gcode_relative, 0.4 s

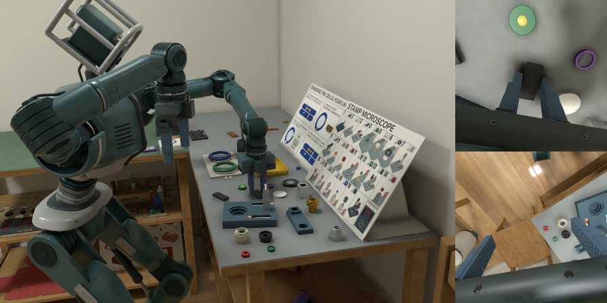R 343 -241 288, 0 -1 -100, 0 100 -1, 110. L 468 134 19, 0 0 -100, 88 47 0, 26. Base. Camera 659 -1148 616, -20 92 -33, 98 19 -5

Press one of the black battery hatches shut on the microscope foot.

T2 G91 G1 X0.1 Y0.1 Z5.1 A0.0 B0.0 C0.0 S14.1
